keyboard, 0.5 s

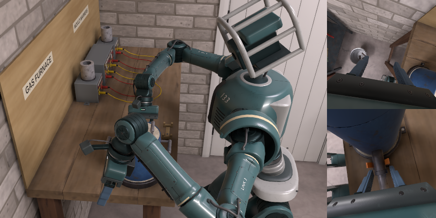R -55 835 1072, -2 90 -44, -100 1 5, 46. L -133 683 655, -36 93 -2, -2 1 100, 71. Base. Camera 887, 2 55 83, 100 -3 0

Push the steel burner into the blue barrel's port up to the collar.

R> d2 r68 w37 z11 B 0 0 -0.1
